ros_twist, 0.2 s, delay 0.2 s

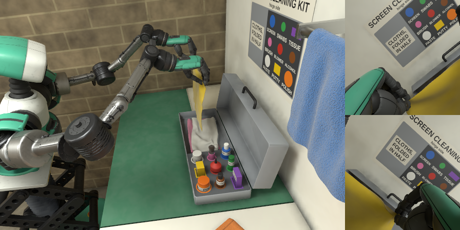R 722 -124 318, 47 -6 -88, 88 -6 47, 0, tips 17 37 124, 22 51 125, 8 48 125, -13 47 121, -27 49 109. L 754 79 326, 46 -12 -88, -84 25 -48, 0, tips 16 -36 123, 22 -48 125, 4 -44 124, -12 -47 122, -28 -49 110. Base. Camera 432 -885 707, 17 82 -55, 96 -27 -10

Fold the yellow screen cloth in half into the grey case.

right_twist: {linear: {x: 0.092, y: -0.062, z: -0.009}, angular: {x: -0.03, y: -0.06, z: 0.00}}
right_gripper: {position: 0.000}
right_thumb: {thumb_x: 0.005, thumb_y: 0.005, thumb_z: -0.002}
right_index: {index_x: 0.000, index_y: 0.000, index_z: 0.000}
right_middle: {middle_x: 0.000, middle_y: 0.000, middle_z: 0.000}
right_ring: {ring_x: 0.000, ring_y: 0.000, ring_z: 0.000}
right_little: {little_x: 0.000, little_y: 0.000, little_z: 0.000}
left_twist: {linear: {x: 0.093, y: -0.069, z: -0.013}, angular: {x: 0.00, y: 0.00, z: 0.00}}
left_gripper: {position: 0.000}
left_thumb: {thumb_x: 0.000, thumb_y: 0.000, thumb_z: 0.000}
left_index: {index_x: 0.000, index_y: 0.000, index_z: 0.000}
left_middle: {middle_x: 0.000, middle_y: 0.000, middle_z: 0.000}
left_ring: {ring_x: 0.000, ring_y: 0.000, ring_z: 0.000}
left_little: {little_x: 0.000, little_y: 0.000, little_z: 0.000}
cmd_vel: {linear: {x: 0.000, y: 0.000}, angular: {z: 0.00}}
